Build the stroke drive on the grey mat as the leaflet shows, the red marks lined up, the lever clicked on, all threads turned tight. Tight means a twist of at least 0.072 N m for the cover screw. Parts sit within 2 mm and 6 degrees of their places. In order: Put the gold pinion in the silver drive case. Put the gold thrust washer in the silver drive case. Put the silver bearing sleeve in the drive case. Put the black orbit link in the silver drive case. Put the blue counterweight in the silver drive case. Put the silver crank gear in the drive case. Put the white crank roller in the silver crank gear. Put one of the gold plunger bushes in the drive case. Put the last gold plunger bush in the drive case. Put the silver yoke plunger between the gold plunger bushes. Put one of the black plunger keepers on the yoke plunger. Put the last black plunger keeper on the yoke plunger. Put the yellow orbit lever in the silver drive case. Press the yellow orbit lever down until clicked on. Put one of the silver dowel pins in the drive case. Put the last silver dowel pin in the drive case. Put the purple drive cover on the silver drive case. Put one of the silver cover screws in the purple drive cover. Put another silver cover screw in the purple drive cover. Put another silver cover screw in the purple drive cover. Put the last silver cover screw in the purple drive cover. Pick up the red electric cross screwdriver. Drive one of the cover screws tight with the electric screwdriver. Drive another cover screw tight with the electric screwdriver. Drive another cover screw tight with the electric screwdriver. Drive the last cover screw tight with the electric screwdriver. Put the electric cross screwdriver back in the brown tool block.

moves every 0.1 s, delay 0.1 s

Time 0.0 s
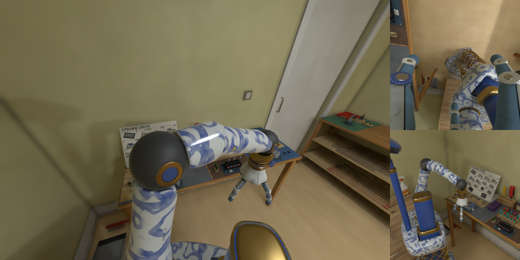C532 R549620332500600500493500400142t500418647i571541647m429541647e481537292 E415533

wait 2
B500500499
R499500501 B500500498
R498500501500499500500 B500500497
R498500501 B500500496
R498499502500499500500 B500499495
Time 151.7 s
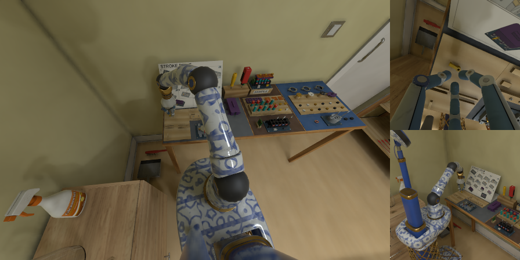C557 R454668396499600500600501497018t500483647i514508647m485508647e502566343 E486557

hold
hold
R495505503500501500500
R490509505
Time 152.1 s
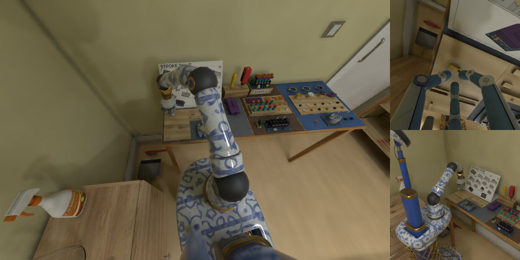C557 R454668396499600500600501497018t500483647i514508647m485508647e502566343 E486557

R489510505500500499500
R493510503500500499500
R496511501
R498511501
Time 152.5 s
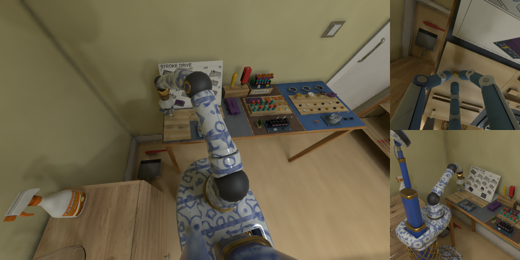C557 R450672398500600500600500496018t500483647i514508647m485508647e498571344 E486557

R500507500
R500503500t500503500i498499500m503499500
Rt500505500i496498500m505498500
Ri496498500
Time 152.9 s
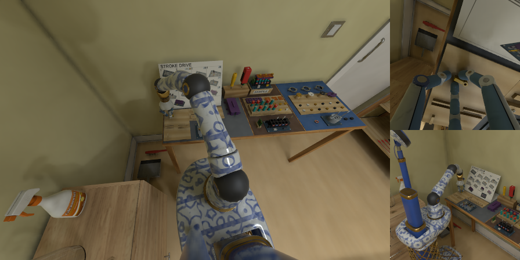C557 R450676398500600500600500496018t500483646i514508647m485508647e498573345 E486557

Rt500505500i495497500m505498500
Rt500505500i495497500m505497500
Rt500505500i499500500m501500500
Rt500505500m500500499
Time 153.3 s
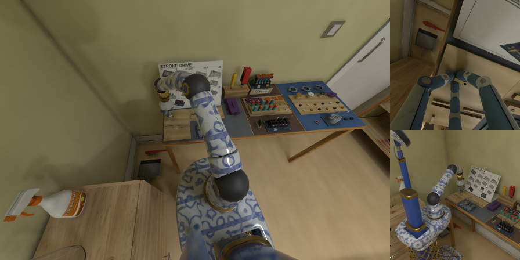C557 R450676398500600500600500496008t500489647i511506647m489506647e497573345 E486557

Rt500502498i495497497m505497497
Rt500504497i489494495m510494495
Rt500507495i485491492m515491492
Rt500509495i485492492m515493492
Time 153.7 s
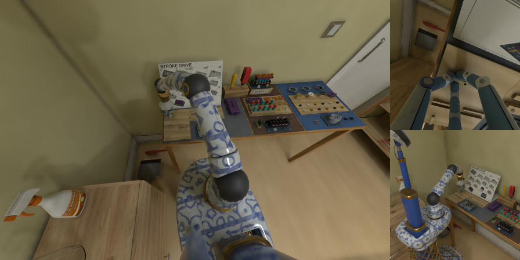C557 R450676398500600500600500496004t500492646i510505647m490505647e497573345 E486557

R501495499i486494492
R504489497500499500500
R512486491500495500500t500508496e514483496
R521486484500488500500
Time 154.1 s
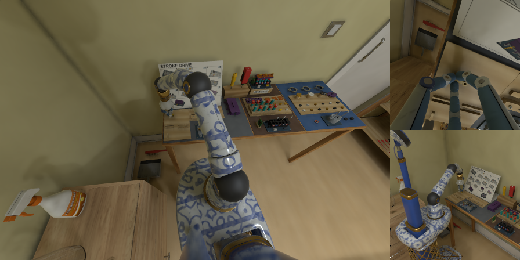C557 R451673397500600500600500498003t500492646i509504647m491504647e498571344 E486557

R533490476500479500500
R541493469499471500500
R543494468499466500500
R542495468499463500500e538477486
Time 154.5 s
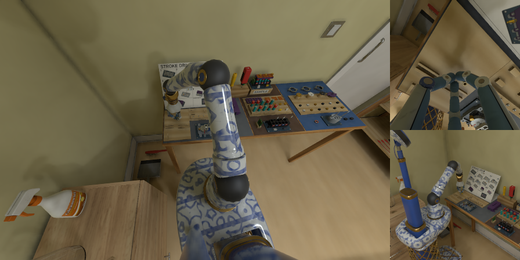C557 R466669386500600501595500533003t500492646i509504647m491504647e510558340 E486557

R542495469499461500500
R540495471499462500500
R540495470499462499500
R540496470499462499500i485494492m515495492
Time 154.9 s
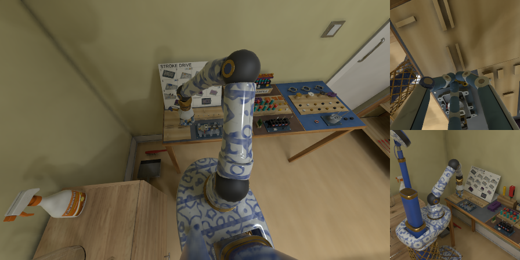C557 R484667372499600501561500579003t500492646i509504647m491504647e526548332 E486557

R543495468499462500500e535486478
R544495467499463500500e536487475
R541498470499469500500
R535503474499476499500
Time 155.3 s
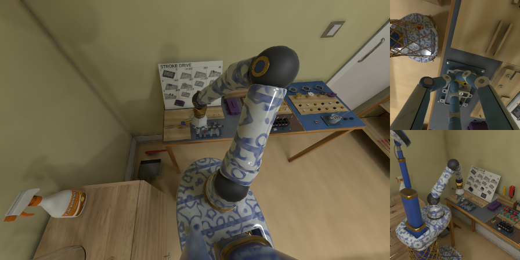C557 R500665360499600501515500599003t500493646i510504647m491504647e540541322 E486557

R524510482499484499500
R512515491499492500500
R504510498
R501503499
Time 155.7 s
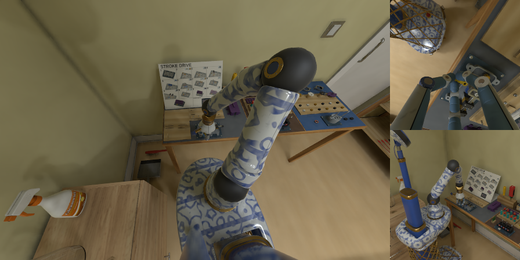C557 R512669352499600499489500599003t500493646i510504647m491505647e546540317 E486557

hold
hold
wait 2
R500502501502500501500
R501503501504500502500i485495491m515496492
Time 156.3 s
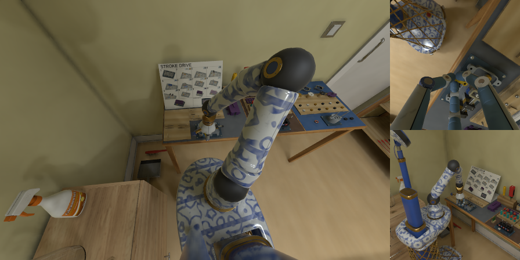C557 R512669352499600499489500599003t500493646i510504647m491505647e546540318 E486557

R501503500504500502500
R500502500
R499502500
R500503500
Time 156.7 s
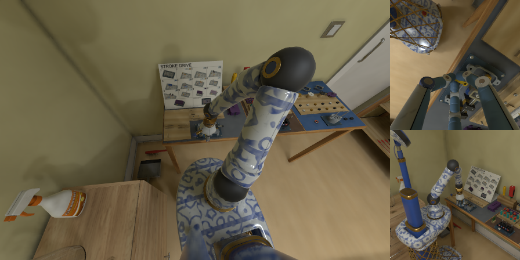C557 R512671352497600504489496599003t500493646i510505647m491505647e545540318 E486557

R500504500
R500505500
hold
hold
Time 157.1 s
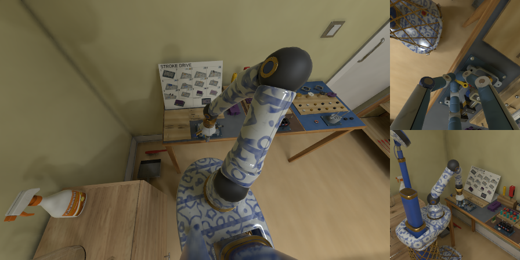C557 R512672352496600504489496599003t500492646i509504646m491505646e545540319 E486557

hold
R500498501
R500495501
R500494501
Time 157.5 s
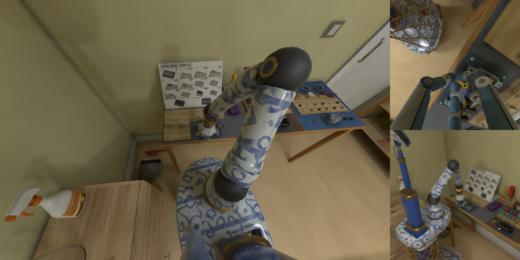C557 R512672352496600504489495599003t500492646i509504646m491505646e545540319 E486557

R500495500
R500497500
hold
Rt500507496i484496492
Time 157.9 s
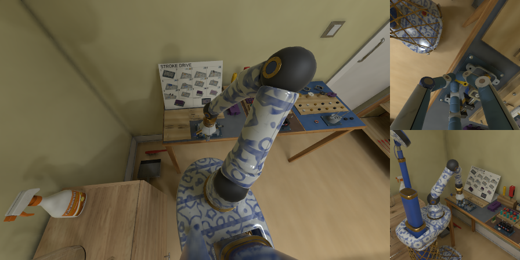C557 R512670352497600504489496599003t500493646i510505646m491505647e545539317 E486557

hold
hold
R500500499499500500500
R501501499
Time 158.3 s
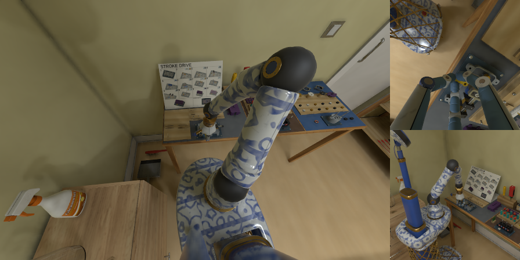C557 R512670352497600504489496599003t500493645i510505647m491505647e545539317 E486557

R501502499
R500502499
R500502500
R500503500
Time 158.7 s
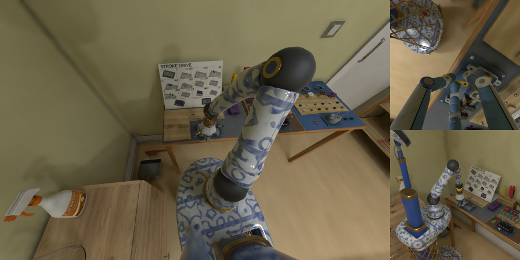C557 R512671352497600503489496599003t500493645i509505647m491505647e546540318 E486557

R500504500
R500504500
R500503500
hold
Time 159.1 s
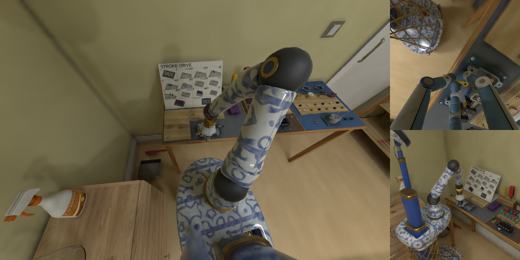C557 R512672352496600503489496599003t500493645i510505647m491505647e545541319 E486557

hold
Rt500506497
Rt500504498i488496494m512497494
Rt500501499i496499498m504499498
Rt500499500i501500500m499500500
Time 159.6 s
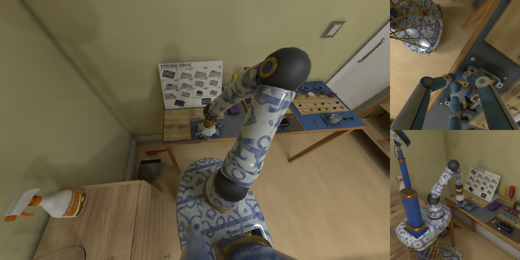C557 R512673352496600503489496599003t500493645i510506647m491505647e545541319 E486557

Rt500499500i501501500m499500500
Rt500498500i501501500m499501500
Rt500498500i502501500m498501500
Rt500495500i503502499m497502499
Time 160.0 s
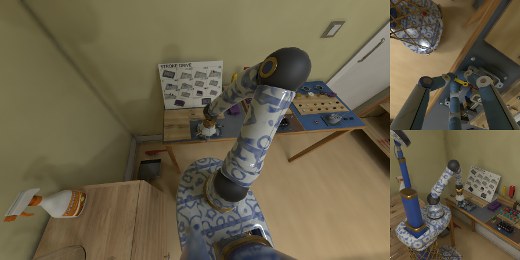C557 R512673352497600503489496599008t500491646i512506647m489506647e545541319 E486557

Rt500495500
Rt500495501i501501500m498501500
hold
R500499500
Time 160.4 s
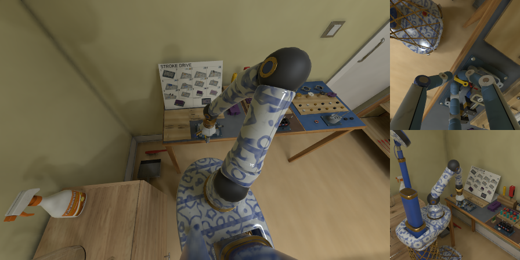C557 R512673352497600503489496599015t500486646i514508647m486508646e545541319 E486557

R500493500499500499500t500499500
R500488501t500499500
R499490508499500499500e506502499
R498495515498500498500
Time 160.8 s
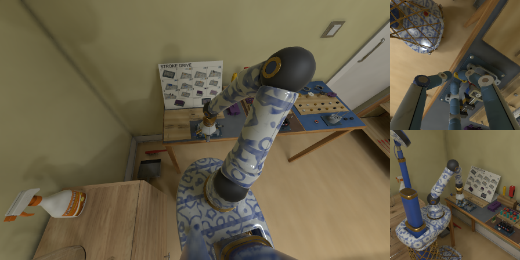C557 R512669352498600502489497599016t500484646i514508647m486508647e545540317 E486557

R498500517
R498501514499500499500
R499500508
hold
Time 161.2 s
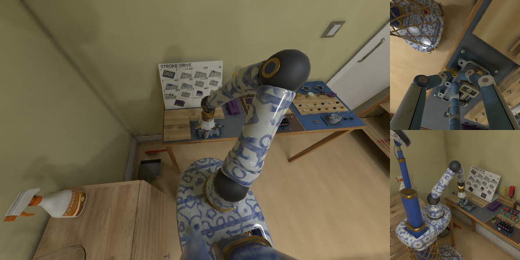C557 R511669358500600500489500599016t500484646i514508647m486508647e547543321 E486557

hold
Rt500503500i497498500m503499500
Rt500505500i495497500m505497500
hold
R500500500t500505500i495497499m505497499
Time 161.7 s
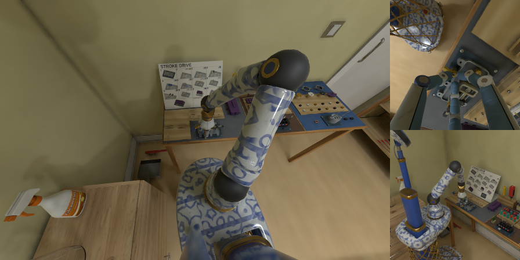C557 R511669359500600500489500599012t500486647i512507647m488507647e547543322 E486557

Rt500505500i495497499m505497499
Rt500505500i495497500m505497500
Rt500505500i496498500m504498500
R500501500t500502499i498499499m502499499
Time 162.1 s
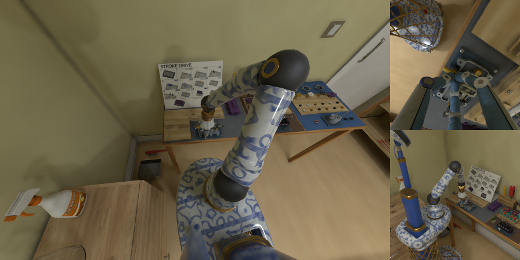C557 R511669359500600500489500599001t500492647i507504647m492504647e547543322 E486557

R500503500t500504498i495497497m505498497
R500504500t500504498m505497497
R500504500
R500504500
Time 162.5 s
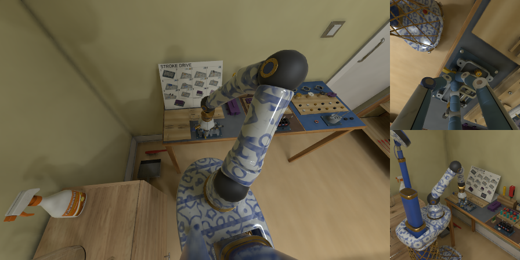C557 R511670359500600500489500599000t500493647i507504647m493504647e547543322 E486557

R500506501t500504499
R500507501
R500509501
R500510502
